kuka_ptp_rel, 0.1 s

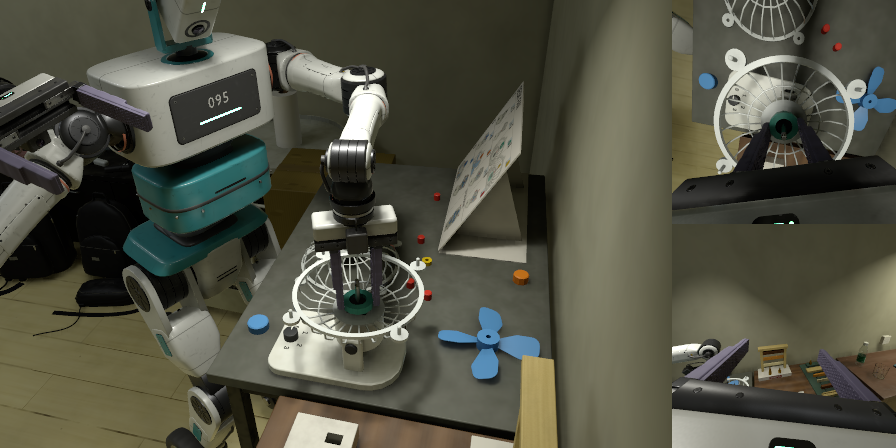R joints 30 60 40 137 -101 89 31, 414 -350 501, 96 22 -15, 20 -97 -14, 128. L joints 93 -6 -90 51 -88 91 -165, 540 -52 141, 1 -1 -100, 66 75 0, 49. Torso joints 354. Base. Camera 1047 -591 773, -60 59 -54, 73 68 -6

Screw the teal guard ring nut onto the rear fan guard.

R: PTP_REL {A1 0.01, A2 -0.01, A3 0.05, A4 0.03, A5 0.03, A6 0.04, A7 0.01}
L: GRIP(59.9)
